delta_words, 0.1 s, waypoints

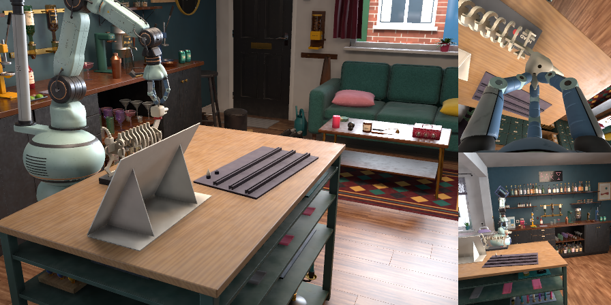R -293 416 1909, 6 100 4, 43 -6 90, 11, tips 0 -14 146, 12 7 147, -12 7 147. Base. Camera 683, 0 32 95, 100 0 0

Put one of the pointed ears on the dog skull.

R down 5 close 11t500503499i495497497m504498498 B500500500
